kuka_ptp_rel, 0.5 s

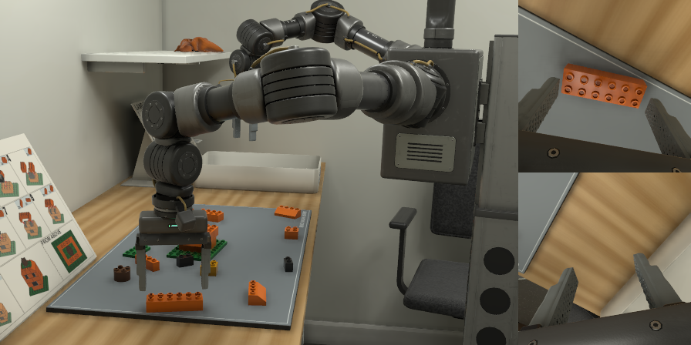R joints 117 19 -121 85 -71 27 -88, 590 -209 977, 0 0 -100, 88 -48 0, 61. L joints 115 76 -129 99 -75 4 49, 407 575 839, 0 -1 -100, 88 47 0, 94. Torso joints 665. Base. Camera -76 1487 1242, 34 -92 -20, -94 -35 2

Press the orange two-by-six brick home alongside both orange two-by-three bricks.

R: PTP_REL {A1 0.05, A2 -0.07, A3 0.01, A4 -0.05, A5 -0.05, A6 0.07, A7 0.00}
L: PTP_REL {A1 -1.46, A2 -0.17, A3 -0.20, A4 -0.22, A5 1.57, A6 -0.43, A7 0.01}
